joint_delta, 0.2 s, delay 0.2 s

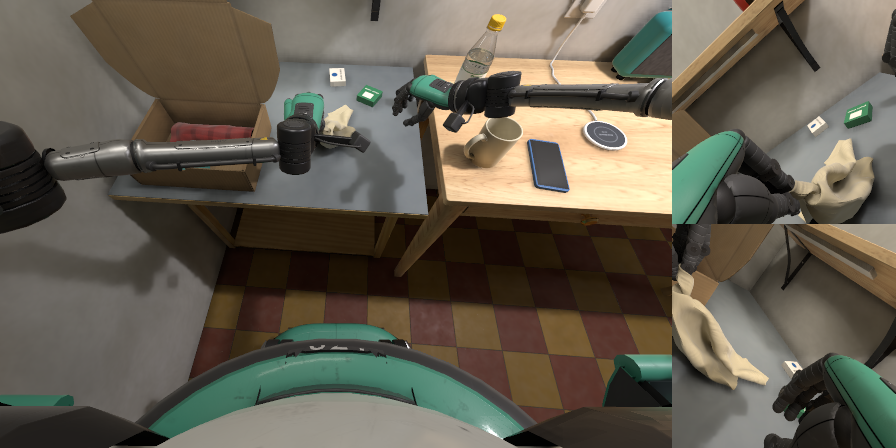R joints 97 43 -123 72 14 16 77, 656 -166 101, 28 28 -92, 65 65 39, 20, tips 15 30 125, 21 64 126, 4 64 125, -13 65 121, -28 67 109. L joints 77 34 -96 104 2 -69 94, 587 44 126, 45 -1 -89, -89 2 -45, 0, tips 15 -42 126, 23 -52 126, 5 -47 126, -13 -47 122, -27 -49 110. Torso joints 232. Base. Head 0 55. Camera 129 0 543, 46 0 -89, 0 -100 0

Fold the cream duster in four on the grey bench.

R502501499502500500501501t500500500i500500500m500500500r500499500l501500500 L533538503549482537488500t503466484i496521491m499508495l500500500
